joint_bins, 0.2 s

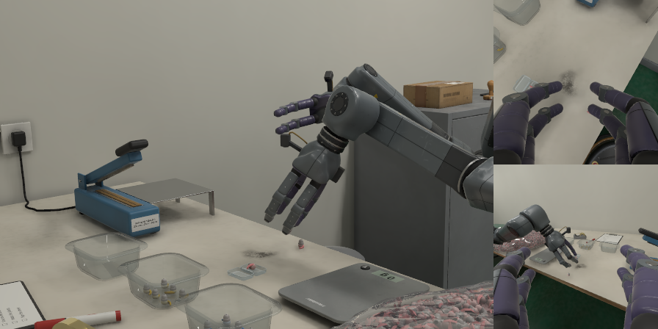R joints 4 12 6 128 86 -80 46, 579 -62 238, 28 95 -12, 96 -29 -2, 151, tips 22 -87 176, 22 87 176, -22 87 176, -22 -87 176. L joints 20 51 -36 129 32 -83 130, 628 203 78, 52 -6 -85, -20 -98 -5, 46, tips 22 33 176, 22 -33 176, -22 -32 176, -22 32 176. Torso joints 540. Camera 495 1529 469, 15 -97 -20, -99 -15 -3

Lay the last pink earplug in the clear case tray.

128 128 128 128 128 128 128 255 128 128 128 128 128 128 128 128 128 128 128 128 112 125 122 141 91 133 157 78 128 128 128 128 128 128 128 128 128 128 128 128 128
